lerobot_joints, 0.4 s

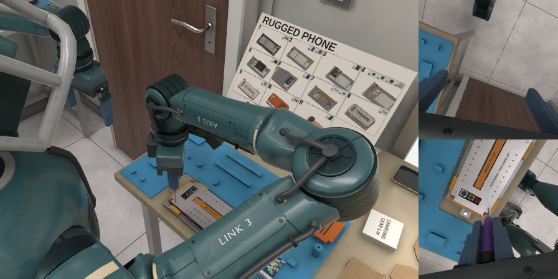R joints 119 23 -101 119 -66 78 138, 323 -37 944, 1 0 -100, -73 -68 -1, 14. L joints 132 63 -108 132 117 -93 77, 305 231 982, 0 1 -100, -18 98 1, 110. Torso joints 291. Base. Camera 15 -400 1495, 55 49 -68, 68 -73 3
{"right_j1.pos": 119.4, "right_j2.pos": 23.1, "right_j3.pos": -101.5, "right_j4.pos": 119.2, "right_j5.pos": -66.3, "right_j6.pos": 78.0, "right_j7.pos": 138.2, "right_grip.pos": 12, "left_j1.pos": 132.3, "left_j2.pos": 63.2, "left_j3.pos": -108.2, "left_j4.pos": 132.2, "left_j5.pos": 116.6, "left_j6.pos": -93.2, "left_j7.pos": 77.1, "left_grip.pos": 100, "t1.pos": 291.0, "forward.pos": 0.0, "left.pos": 0.0, "turn_left.pos": 0.0}

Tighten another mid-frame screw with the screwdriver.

{"right_j1.pos": 118.1, "right_j2.pos": 23.4, "right_j3.pos": -98.5, "right_j4.pos": 118.4, "right_j5.pos": -66.0, "right_j6.pos": 81.2, "right_j7.pos": 124.9, "right_grip.pos": 0, "left_j1.pos": 132.2, "left_j2.pos": 63.2, "left_j3.pos": -108.2, "left_j4.pos": 132.2, "left_j5.pos": 116.7, "left_j6.pos": -93.2, "left_j7.pos": 77.1, "left_grip.pos": 100, "t1.pos": 290.7, "forward.pos": -0.1, "left.pos": 0.1, "turn_left.pos": 0.0}
